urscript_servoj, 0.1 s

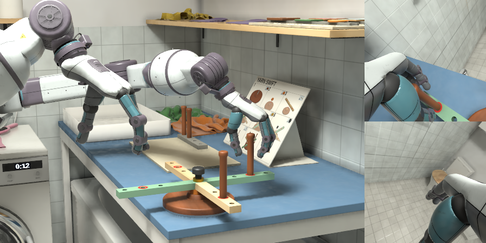R joints 133 84 -64 104 72 -96 43, 640 -609 291, 0 0 -100, 87 -49 0, 119, tips 21 -14 152, 30 130 154, 6 130 155. L joints 133 12 -87 66 68 -70 47, 964 -99 144, 1 1 -100, -98 18 -1, 41, tips 21 -27 153, 34 -89 155, 9 -89 155. Torso joints 290. Camera 795 -1773 547, -1 98 -19, 100 1 -1
servoj([2.3221, 1.4744, -1.1157, 1.8225, 1.2502, -1.6781, 0.7448]) # right
rq_move(0) # right
set_thumb([0.021, -0.014, 0.152]) # right
set_index([0.030, 0.130, 0.154]) # right
set_middle([0.006, 0.130, 0.155]) # right
servoj([2.3221, 0.2115, -1.5236, 1.1534, 1.1858, -1.2277, 0.8213]) # left
rq_move(166) # left
set_thumb([0.021, -0.027, 0.153]) # left
set_index([0.034, -0.089, 0.155]) # left
set_middle([0.009, -0.089, 0.155]) # left
set_torso([0.290])

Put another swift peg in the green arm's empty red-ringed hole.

servoj([2.3463, 0.2032, -1.4999, 1.1336, 1.2019, -1.2563, 0.7979]) # left
set_middle([0.008, -0.089, 0.155]) # left
